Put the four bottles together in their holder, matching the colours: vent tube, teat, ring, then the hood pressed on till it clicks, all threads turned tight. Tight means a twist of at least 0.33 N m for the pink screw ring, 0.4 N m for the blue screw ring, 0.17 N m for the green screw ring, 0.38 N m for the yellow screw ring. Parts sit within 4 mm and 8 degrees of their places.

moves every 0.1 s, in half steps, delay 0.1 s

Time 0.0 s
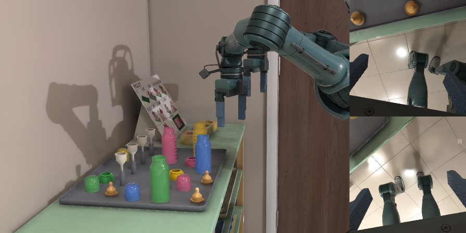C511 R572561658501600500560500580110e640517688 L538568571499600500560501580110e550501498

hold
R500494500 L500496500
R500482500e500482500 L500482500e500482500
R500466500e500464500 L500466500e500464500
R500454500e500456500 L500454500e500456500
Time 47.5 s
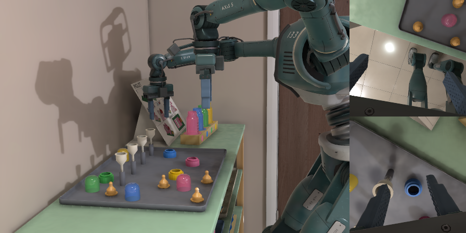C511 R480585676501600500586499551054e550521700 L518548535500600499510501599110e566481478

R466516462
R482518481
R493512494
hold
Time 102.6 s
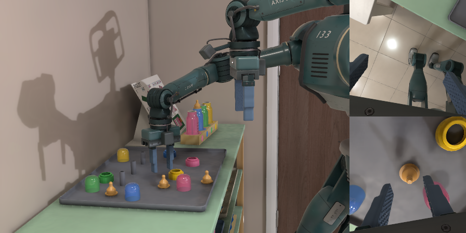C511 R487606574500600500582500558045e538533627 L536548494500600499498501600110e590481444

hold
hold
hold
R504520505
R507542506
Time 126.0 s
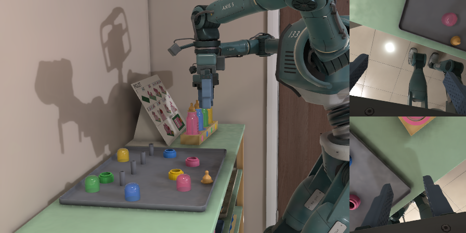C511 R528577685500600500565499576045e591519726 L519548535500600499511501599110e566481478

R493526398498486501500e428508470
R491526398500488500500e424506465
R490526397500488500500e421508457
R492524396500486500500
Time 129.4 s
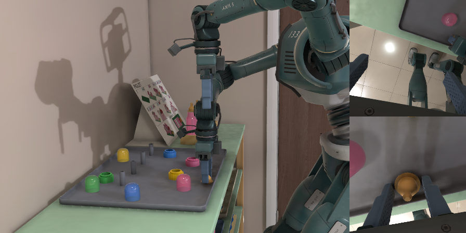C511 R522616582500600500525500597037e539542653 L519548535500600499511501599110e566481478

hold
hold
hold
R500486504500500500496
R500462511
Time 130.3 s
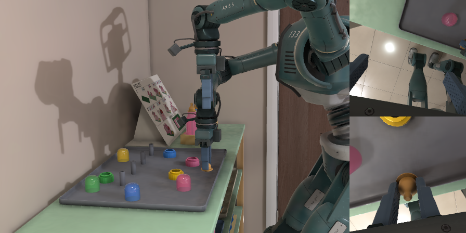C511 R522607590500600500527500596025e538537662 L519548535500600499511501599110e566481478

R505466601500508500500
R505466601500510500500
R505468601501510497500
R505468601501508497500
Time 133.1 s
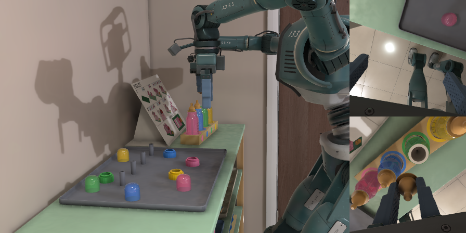C511 R528569747500600499568500573025e600517728 L519548535500600499511501599110e566481478

R499518524502502499500
R499510509
hold
hold
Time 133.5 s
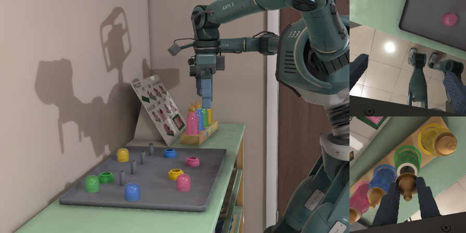C511 R527573754500600500570500572025e598517727 L519548535500600499511501599110e566481478

R499518498
R499536498
R499544498
R500540500
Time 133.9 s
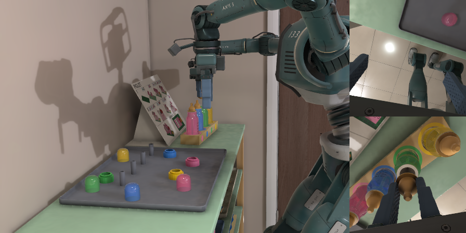C511 R527577753500600500570500572025e598518727 L519548535500600499511501599110e566481478

R500532500
R500522500
R500510500
R500504500
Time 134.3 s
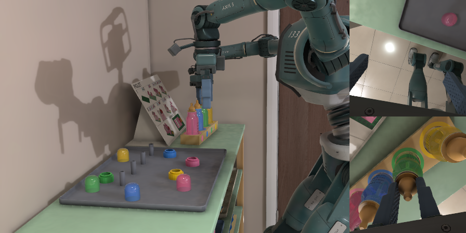C511 R528584753500600500570500572025e597520727 L519548535500600499511501599110e566481478

hold
hold
R500502500498500501520
hold
hold
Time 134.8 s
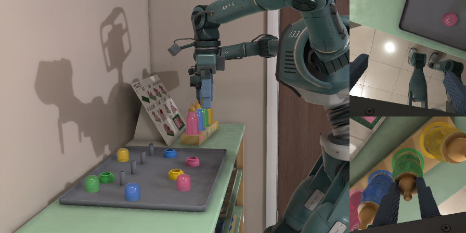C511 R528584753500600500570500572025e597520727 L519548535500600499511501599110e566481478

hold
hold
hold
R500484500
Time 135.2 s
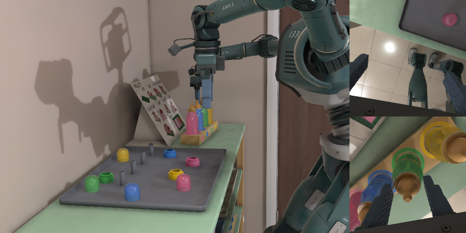C511 R528584753500600499570500572045e597520727 L519548535500600499511501599110e566481478

R499460498
R494442483500496500500
R481438456500488500500
R471452430500482500500
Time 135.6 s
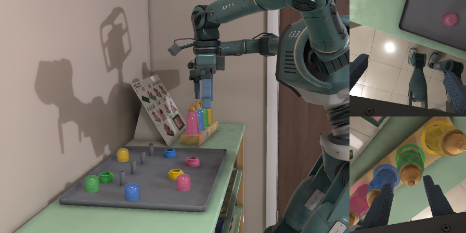C511 R527575751500600499568500573045e598518727 L519548535500600499511501599110e566481478

R464476413500476500500
R461494406500474500500
R458500403500472500500e469494491
R457500401500472500500e462492489
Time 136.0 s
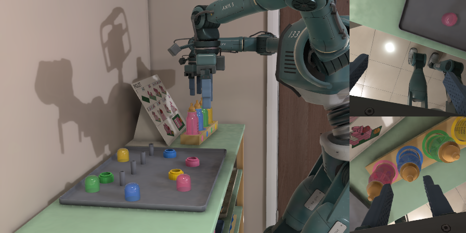C511 R519570731500600500554500584045e595517727 L519548535500600499511501599110e566481478

R460500402500474500500
R461504404500474500500
R460508406500474500500
R460518406500474500500
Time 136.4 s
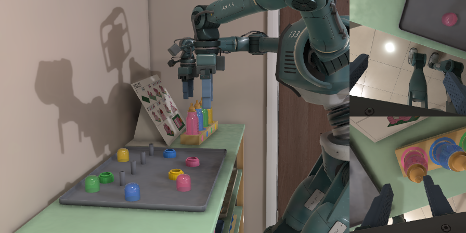C511 R510571710500600500535500594045e586516724 L519548535500600499511501599110e566481478

R462532407498474501500
R465548415498476501500
R468560422500480500500
R468566427500480500500e448520466
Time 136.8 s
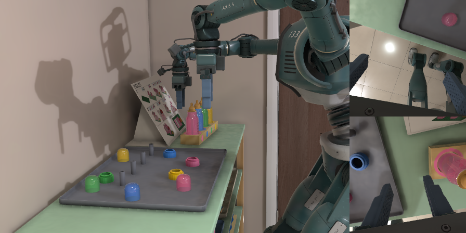C511 R502579690500600500517500599045e574519718 L519548535500600499511501599110e566481478

R468570427500480500500e450518464
R470570428500480500500e450526459
R470568428500480500500e453532456
R471564430501480502500
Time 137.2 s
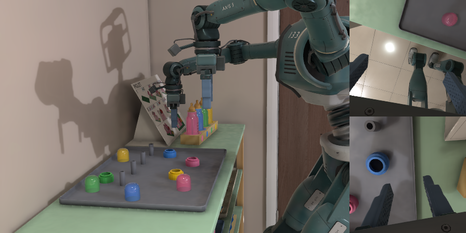C511 R496594674500600500502500600045e562524710 L519548535500600499511501599110e566482478

R473562435501482502500
R479550450498486501500
R489538472498492501500
R495524487
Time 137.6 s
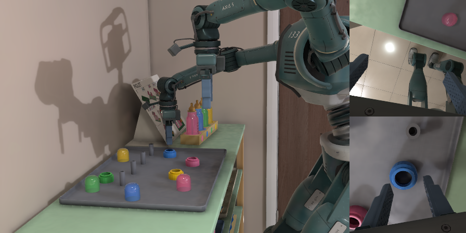C511 R491607661500600500490500599045e553531700 L519548535500600499511501599110e566481478

hold
hold
hold
R504510499
R506522498
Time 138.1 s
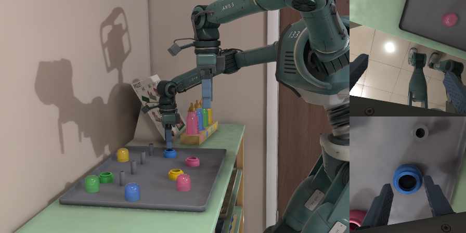C511 R491609660500600500489500599045e552532698 L519548535500600499511501599110e566481478

R506526498
R504522499
R500512500
R500504500
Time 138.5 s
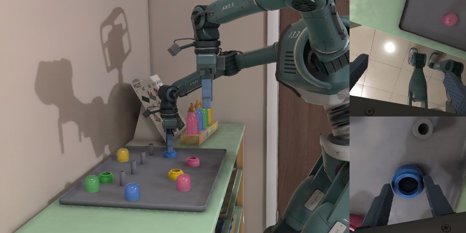C511 R492614660500600500489500599045e553535697 L519548535500600499511501599110e566481478

hold
hold
R501500502502500499487
hold
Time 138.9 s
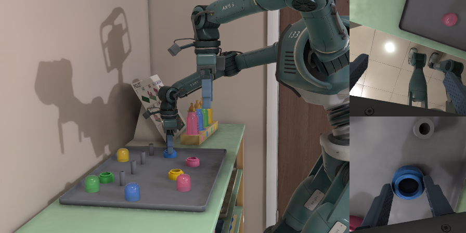C511 R492614660500600500489500599044e552535697 L519548535500600499511501599110e566481478

hold
hold
R500496500
R502474506500500500493
R505448513500502500504
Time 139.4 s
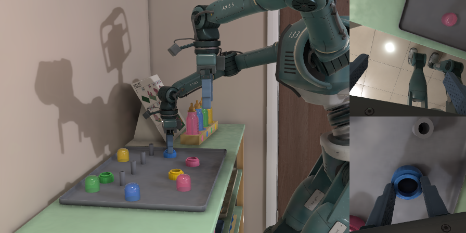C511 R492614660500600500489500599037e552535697 L519548535500600499511501599110e566481478

R513430534498508501500
R523424553499514498500
R528422566499516498500
R531426569500518500500
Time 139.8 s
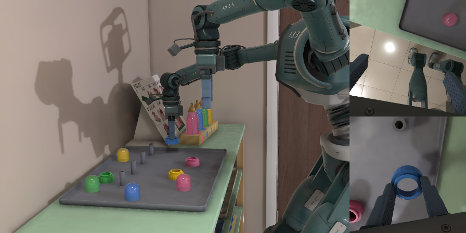C511 R494600667500600500495500600037e557528705 L519548535500600499511501599110e566481478

R530428572500518500500
R530428572499518498500
R530428572499518498500
R530430572500518500500
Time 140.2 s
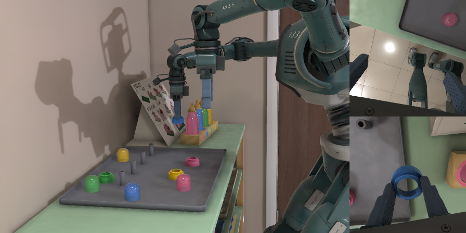C511 R501583683500600500509500600037e569521715 L519548535500600499511501599110e566481478

R533436580502518499500
R536446583500520500500
R536460589500522500500e552486523
R539474594499522498500e553490520
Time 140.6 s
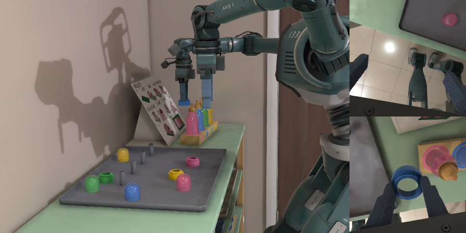C511 R508569700499600500523500597037e580517722 L519548535500600499511501599110e566481478

R539488596500522500500e550496517
R539498596502524499500e546500514
R538502593502524499500
R533504580500520500500
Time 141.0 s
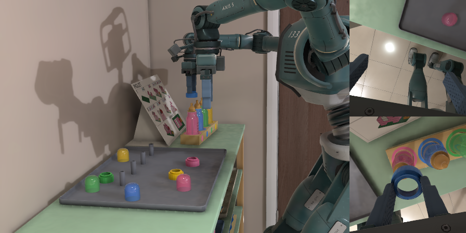C511 R516566722500600500540500592037e591515726 L519548535500600499511501599110e566481478

R523512553500512500500
R513518527502506499500
R504514509
hold
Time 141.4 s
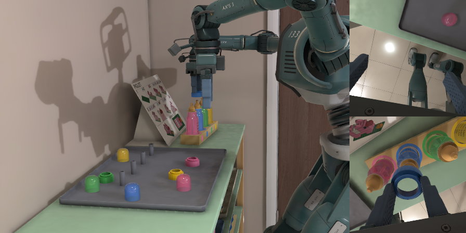C511 R521568734500600500549500587037e596516727 L519548535500600499511501599110e566481478

hold
hold
R499514498
R497532499
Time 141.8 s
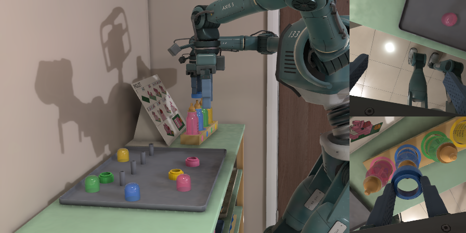C511 R521569734500600500549500587037e596516727 L519548535500600499511501599110e566481478

R500540500
R500542500
R500536500
R500528500
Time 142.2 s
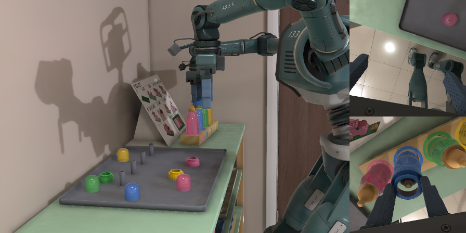C511 R521578734500600500549500587037e596518727 L519548535500600499511501599110e566481478

R500520500
R500516500
hold
hold
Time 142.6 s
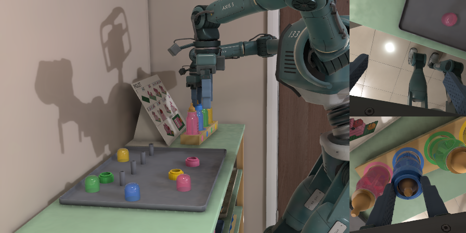C511 R521582734500600500549500587037e596519727 L519548535500600499511501599110e566481478

hold
R500508500500500500490
R500516500500508500500
R500516500498546501500
R500516500498588501500
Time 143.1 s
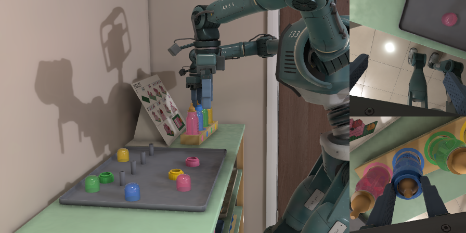C511 R521583734500600500551500586037e595520727 L519548535500600499511501599110e566481478

R500518500498608501500
R500518500498610501500
R500518500498610501500e498498501
R500518500496610501500e501494502
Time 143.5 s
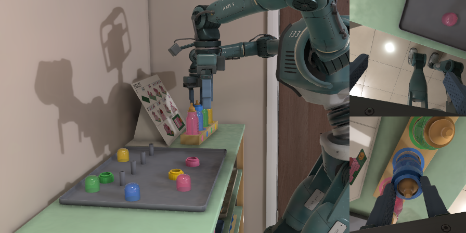C511 R521583734500600501596500530037e595520727 L519548535500600500511501599110e566481478

R500520500496612501500
R498520501498612501500
R498520501498610501500
R500522500500612500500
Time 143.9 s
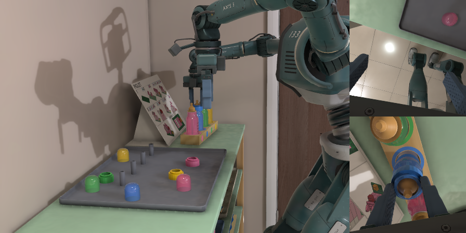C511 R521583734500600500586500450037e595519727 L519548535500600500511500599110e566481478

R500522500500610500500
R501522502500612500500
R501522502498612501500
R500524500498612501500
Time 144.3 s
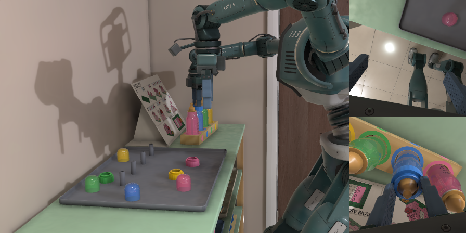C511 R521583734500600500521500402037e595520727 L519548535500600500511500599110e566481478

R500524500500612500500e503498501
R500524500500612500500
R500526500498612501500
R500526500498612501500
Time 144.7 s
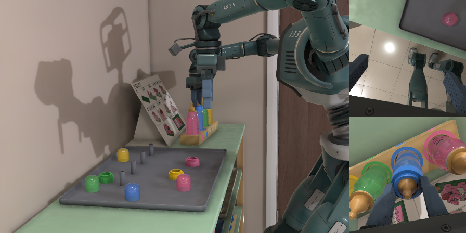C511 R521583734500600501442500419037e595519727 L519548534500600500511500599110e566481478

R500526500498612501500
R500526500496612501500
R500528500496610501500
R500528500496612501500
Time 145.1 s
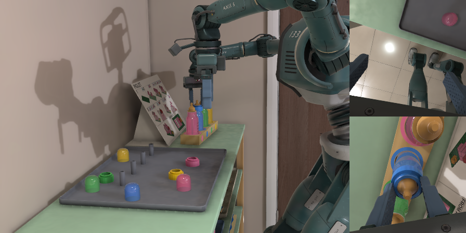C511 R521583734500600501401500488037e595520727 L519548534500600500511500599110e566481478

R498528501498610501500e498500501
R498530501498610501500e500498500
R498530501498610501500
R500530500499606503500
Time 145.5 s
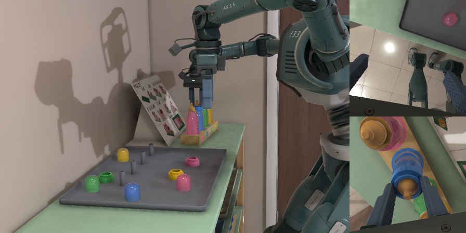C511 R521583734500600500424500565037e595519727 L519548534500600500511500599110e566481478

R501530502498564501500
R499530503500524500500
hold
R500530500500500500500
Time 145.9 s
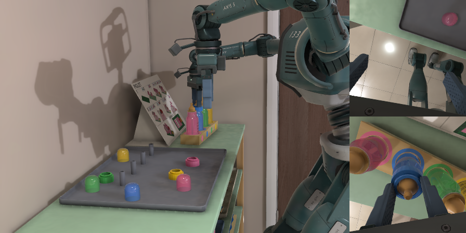C511 R521583734500600500465500594037e595520727 L519548534499600500511500599110e566481478

R501528502
R501516502
R501504502500492500510
R500498500500450500508
R500494500500406500500
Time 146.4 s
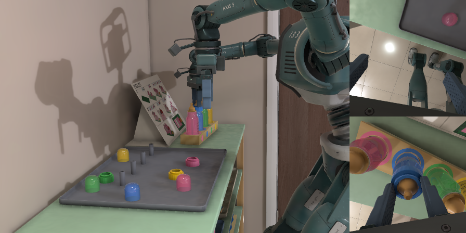C511 R521583734500600500464500593039e595520727 L519548535500600499511501599110e566481478

R500494500500386500500
R500498500503382501500
R500500500503384501500e501496502
R500500500500384500500
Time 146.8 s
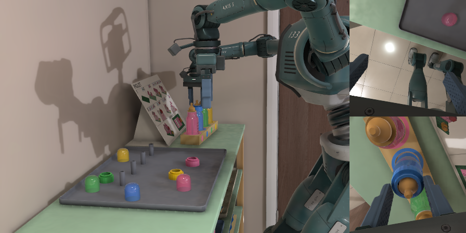C511 R521582734500600500408500540045e596520727 L519548535500600499511501599110e566481478

R500500500500384500500
R500502500502382499500
R500502500502384499500
R500500500500382500500
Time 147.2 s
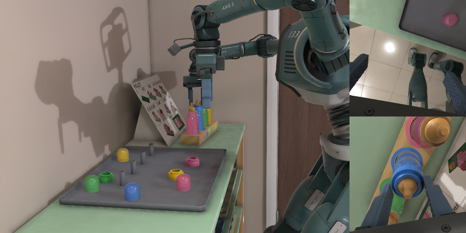C511 R521582734500600500411500455045e596520727 L519548535500600499511501599110e566481478

R500500500500382500500e498494501
R500500500500382500500
R500502500500384500500
R500502500502384499500
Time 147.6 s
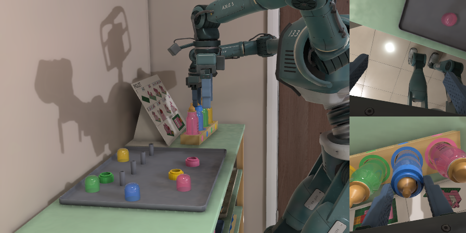C511 R521582734500600500479500402045e595519727 L519548535500600499511501599110e566481478

R500500500502382499500
R500500500500382500500
R500500500500382500500
R500500500500382500500
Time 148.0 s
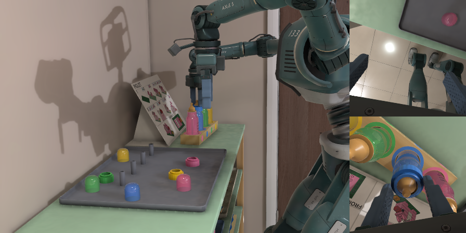C511 R521582734500600500562500421045e595520727 L519548535500600499511501599110e566481478

R500500500500384500500e499496503
R500500500500384500500
R500500500500382500500
R500502500502384499500
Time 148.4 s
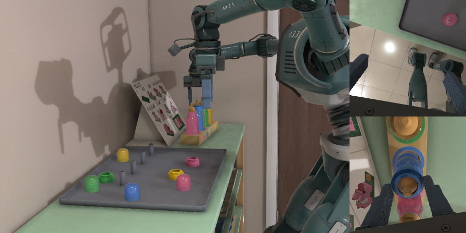C511 R521582734500600500600500498045e595519727 L519548535500600499511501599110e566481478

R501500502502382499500
R500502500500390500500
R500512500500432500500
R500520500500476500500
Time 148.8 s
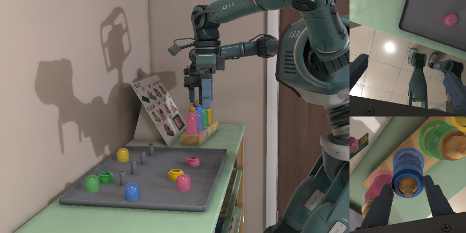C511 R521582734500600500567500575045e595520727 L519548535500600499511501599110e566481478

R500516500e498496501
hold
hold
hold
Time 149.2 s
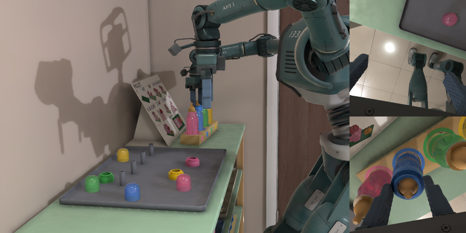C511 R521583734500600500558500581045e595519727 L519548535500600500511501599110e566481478

R500518500500546500484
R500522500498594501500
R500524500498610501500
R500526500497610499500
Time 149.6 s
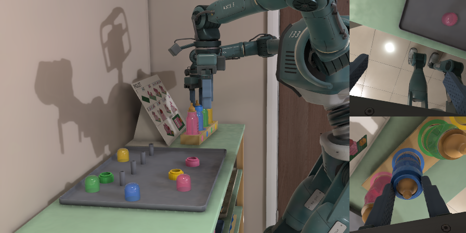C511 R521583734500600501582500557037e595520727 L519548535500600500511500599110e566481478

R500530500498612501500
R500532500498612501500
R500534500496612501500e498504501
R498536501496610501500
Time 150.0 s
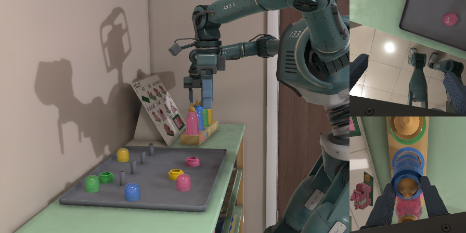C511 R521583734500600501598500479037e595520727 L519548534499600500511500599110e566481478

R501540502498610501500
R501542502500610500500
R501544502500614500500
R501548502500614500500e498504501
